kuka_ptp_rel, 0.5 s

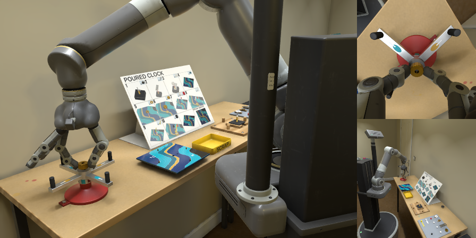R joints -66 24 10 95 -25 71 -21, 220 533 959, 1 0 -100, 19 98 0, 21, tips 0 -23 176, 30 126 155, 0 22 178, -30 122 159. Torso joints 672. Base. Camera -596 473 1315, 92 -24 -30, -26 -97 -2

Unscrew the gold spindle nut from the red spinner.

PTP_REL {A1 8.50, A2 0.96, A3 10.83, A4 0.02, A5 -5.37, A6 0.86, A7 -52.32}
GRIP(6.6)
